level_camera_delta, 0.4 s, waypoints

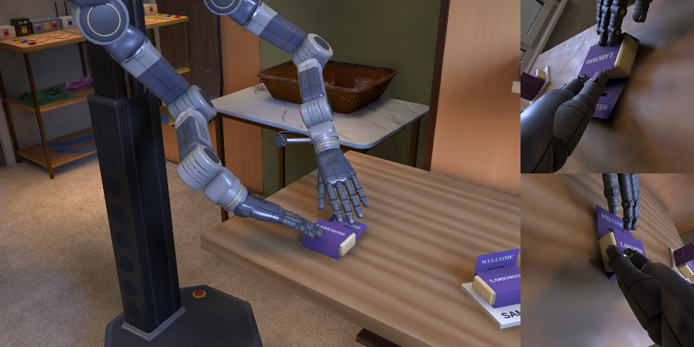R 6 615 945, 13 98 -16, 97 -10 22, 31, tips 55 104 75, 27 145 95, 4 155 101, -18 145 97, -40 123 85. L 161 613 1105, 19 98 -6, -11 8 99, 29, tips 56 -104 74, 27 -143 97, 5 -154 102, -18 -145 98, -40 -121 88. Base. Camera 624, -1 42 91, 100 3 0

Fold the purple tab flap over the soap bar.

R495501494500500501498t500500500i500500501m500496504r500500500l500500500 L495500494500500500499t500500500i500500500r500500500l499498497 B500500500
